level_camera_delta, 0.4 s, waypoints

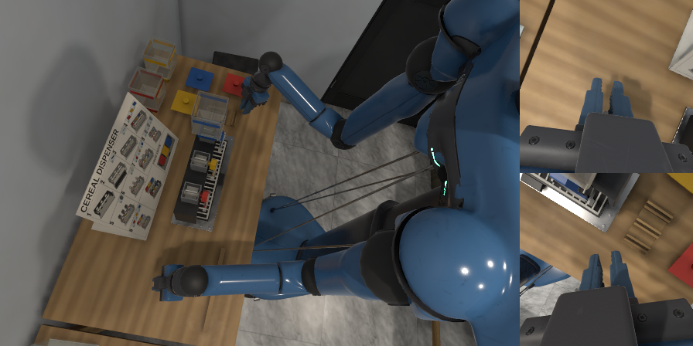R 121 975 629, -22 97 -13, -51 0 86, 14. L -125 1037 22, -50 87 -2, -4 0 100, 14. Base. Camera 1179, 17 92 36, 98 -18 0

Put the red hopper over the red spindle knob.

R500502505499500500500 L500499504499500500500 B527414569
